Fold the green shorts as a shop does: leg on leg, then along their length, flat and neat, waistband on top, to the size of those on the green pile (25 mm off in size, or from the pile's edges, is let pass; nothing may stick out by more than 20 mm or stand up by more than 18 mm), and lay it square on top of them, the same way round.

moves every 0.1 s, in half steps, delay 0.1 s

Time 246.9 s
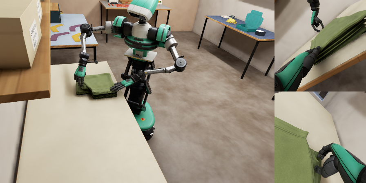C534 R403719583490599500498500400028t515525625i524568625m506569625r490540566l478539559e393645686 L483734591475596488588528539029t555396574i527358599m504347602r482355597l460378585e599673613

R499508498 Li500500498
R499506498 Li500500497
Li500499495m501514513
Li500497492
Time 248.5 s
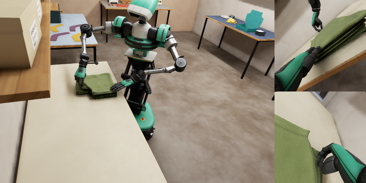C534 R404720584490599500498500400000t516545620i523560624m506557622r491540559l479540554e393646686 L483734591475596488588527539030t555396574i527356596m504346602r482355597l460378585e599673613

Rt502522489i498485495m500489495r499501498
Rm499488495r499501499l500501499
Ri497484494
R498502501t502524488m499487495r500502499 Lm500516514
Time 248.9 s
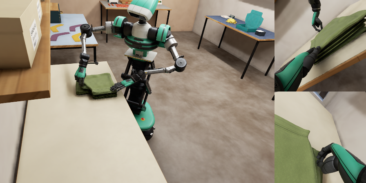C534 R404720584490599500498500400000t517545621i524559625m507557623r490541557l478541552e393646687 L483734591475596488588527539030t555396574i527356597m505346602r482356597l460378585e599673613

Ri497483493m500488494
hold
Rt502525486i497482493m499487493
Li499501501
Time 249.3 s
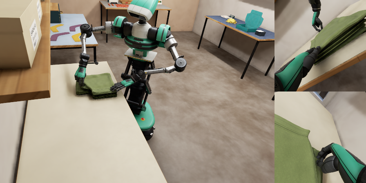C534 R404721584490599500498500400000t518545621i524560625m507556624r490543556l478541551e393646687 L483734591475596488588527539030t555396574i527356597m504347602r482356597l460378585e599673613

hold
hold
Rt501526486i495482493
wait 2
Li500502501
Ri496481492
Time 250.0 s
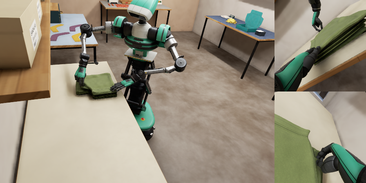C534 R404721584490599500498500400000t518544622i524559626m508555624r490543556l478541551e393646687 L483734591475596488588527539030t555396574i527356597m504347602r482356597l460378585e599673613

hold
Li500501501
hold
R499500498
R498500497
R495500496
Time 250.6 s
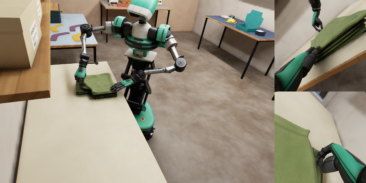C534 R404720584490599500498500400000t519544622i525559626m508555624r490543556l478541551e393645687 L483734591475596488588527539030t555396574i527357596m504347602r482356597l460378585e599673613

R495500496
R492500496
R492500496 Li500500501
R491500494 Lm501515514
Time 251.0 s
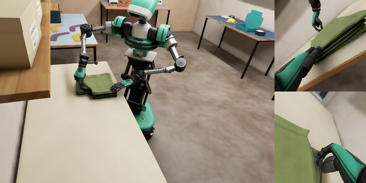C534 R403720584490599500498500400000t519544622i525559626m508555623r490543556l478541551e393645687 L483734591475596488588527539030t555396574i527357596m504347602r482356597l460378585e599673613

R491498494t501527486
R491498494 Li500501502
R491500494m497487494
R491500494
